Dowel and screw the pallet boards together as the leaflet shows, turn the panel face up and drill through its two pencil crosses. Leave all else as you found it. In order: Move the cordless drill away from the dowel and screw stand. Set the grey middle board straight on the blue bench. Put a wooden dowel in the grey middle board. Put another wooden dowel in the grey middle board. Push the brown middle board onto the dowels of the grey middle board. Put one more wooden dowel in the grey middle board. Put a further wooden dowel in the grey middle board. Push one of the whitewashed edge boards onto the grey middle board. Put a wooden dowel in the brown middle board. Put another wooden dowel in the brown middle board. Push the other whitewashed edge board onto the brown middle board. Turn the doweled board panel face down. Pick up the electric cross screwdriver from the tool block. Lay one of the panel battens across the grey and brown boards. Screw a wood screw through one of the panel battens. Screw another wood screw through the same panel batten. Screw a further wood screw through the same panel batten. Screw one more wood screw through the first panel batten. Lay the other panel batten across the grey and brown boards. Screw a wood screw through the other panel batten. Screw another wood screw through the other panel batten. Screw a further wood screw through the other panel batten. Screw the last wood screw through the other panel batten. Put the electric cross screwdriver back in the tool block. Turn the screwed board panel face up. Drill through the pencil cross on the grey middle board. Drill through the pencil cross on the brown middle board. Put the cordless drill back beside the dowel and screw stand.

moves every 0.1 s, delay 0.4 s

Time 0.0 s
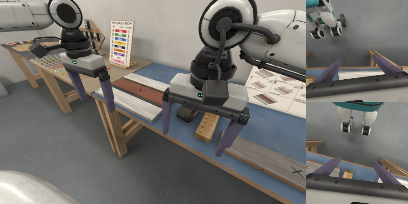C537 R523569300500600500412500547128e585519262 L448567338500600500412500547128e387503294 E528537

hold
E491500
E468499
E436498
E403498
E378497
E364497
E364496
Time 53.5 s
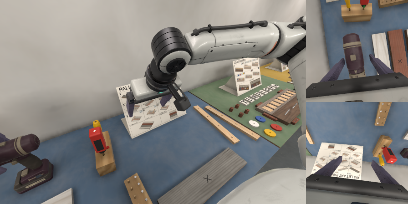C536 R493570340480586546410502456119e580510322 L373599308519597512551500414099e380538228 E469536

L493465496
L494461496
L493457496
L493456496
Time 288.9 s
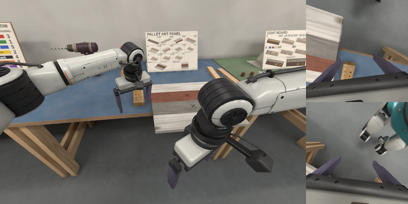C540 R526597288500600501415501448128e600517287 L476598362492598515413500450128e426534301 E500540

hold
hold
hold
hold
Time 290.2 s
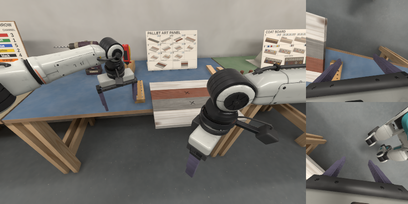C540 R536596295505600498431502427088e606519283 L458595362492598515413501450128e411532297 E500540

R524500518502483494500
R524500518502483494500
R524501517501483493500
R523501517502483493500
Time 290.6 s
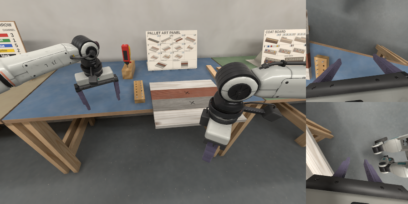C540 R547596304511599501454506412056e610520280 L438594362492598515413501450128e399532291 E500540

R523501517502483493500
R523501516502483492500
R522501515502483492500
R521502515501483492500
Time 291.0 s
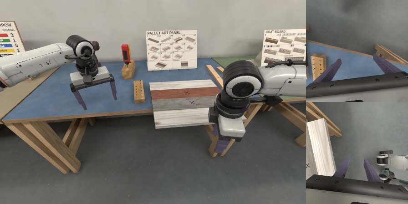C540 R556596311518598506476511403056e612520277 L436594362492598515413501450128e398532291 E500540

R520502514501484492500
R519503513502484492500
R518503513502484491500e504498495
R517503512501484491500
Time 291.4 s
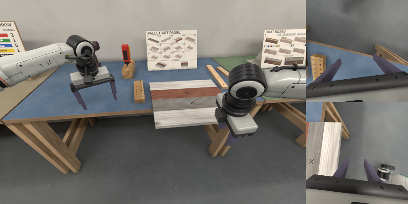C540 R567597319527595516507514401056e615521274 L436594362492598515413500450128e398532291 E500540

R516503511501484491500
R515504510501485490500 L500500500
R514503509502485490500
R512503509502484490500
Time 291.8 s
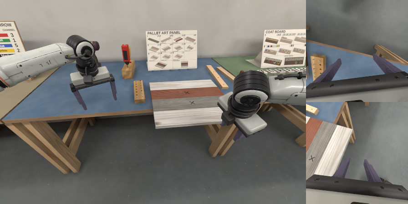C540 R575598324533591524530514406056e617522272 L436594362492598515413500450128e398532291 E500540

R511504508502484490500
R509504508502485490500
R507504507502485490500
R506504506502486490500
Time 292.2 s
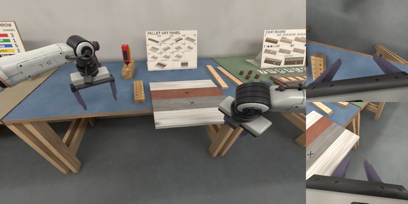C540 R582599329539586534554508416056e619523270 L436594362492598515413500450128e398532291 E500540

R505503505502486490500e506509494
R503503505502485489500e505512495
R502504505503486489500e503512497
R500503504504486489500e504512496
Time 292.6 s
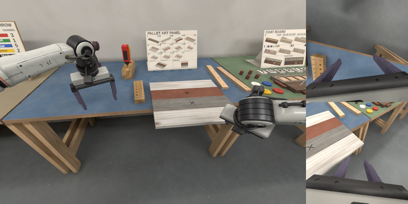C540 R587601333542577548575499434056e621524268 L436594362492598515413500450128e398532291 E500540

R499503503504486488500e505516495
R497503503504487488500
R496503503503488489500e503514497
R497501502502492493500
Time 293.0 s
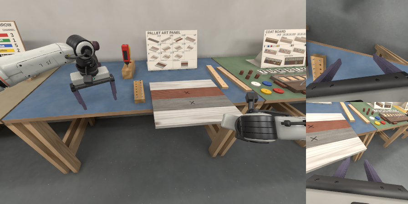C540 R588602335542570558586489450056e623528266 L436594362492598515413500450128e398532291 E500540

hold
hold
hold
R500500500
